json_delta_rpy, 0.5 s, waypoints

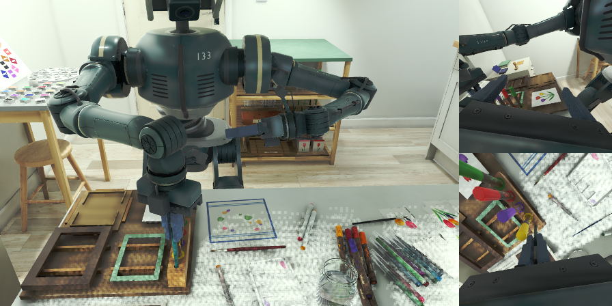R 559 5 140, 0 1 -100, 44 90 0, 7. L 313 129 236, 0 -99 -15, -89 7 -45, 110. Base. Camera 1084 92 601, -88 4 -48, 4 100 0

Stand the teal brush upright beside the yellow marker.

{"right": {"position": {"x": -0.2, "y": -0.2, "z": -0.9}, "rotation": {"roll": 0.0, "pitch": -0.1, "yaw": 0.1}, "grip": 0.27}, "left": {"position": {"x": -0.1, "y": 0.0, "z": 0.0}}, "base": {"forward": -0.1, "left": 0.0, "turn_left": 0.0}}
